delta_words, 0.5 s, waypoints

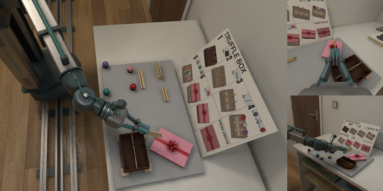R 71 712 249, 91 28 -32, -30 -10 -95, 1. Camera 837, 8 88 47, 100 -9 0

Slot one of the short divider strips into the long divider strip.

R left 43 down 24 near 78 tipaway 7 ccw 26 tipleft 16 close 1
